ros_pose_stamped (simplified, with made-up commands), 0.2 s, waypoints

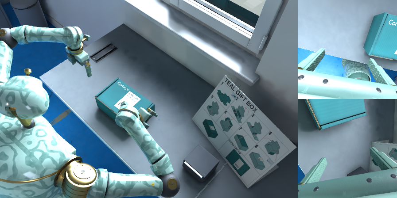R 502 -216 166, 47 -6 -88, 88 -10 47, 110. L 531 219 213, -1 0 -100, -7 -100 0, 110. Base. Camera 30 -616 1261, 44 36 -82, 63 -78 0
right_pose: {position: {x: 0.5019, y: -0.2156, z: 0.1656}, orientation: {x: 0.724, y: 0.645, z: 0.161, w: 0.182}}
right_gripper: {position: 0.1100}
left_pose: {position: {x: 0.5309, y: 0.2186, z: 0.2131}, orientation: {x: -0.999, y: 0.033, z: 0.006, w: 0.000}}
left_gripper: {position: 0.1099}
base: {forward: 0.0000, left: 0.0000, turn_left: 0.000}

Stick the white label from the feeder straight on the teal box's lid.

finished: true
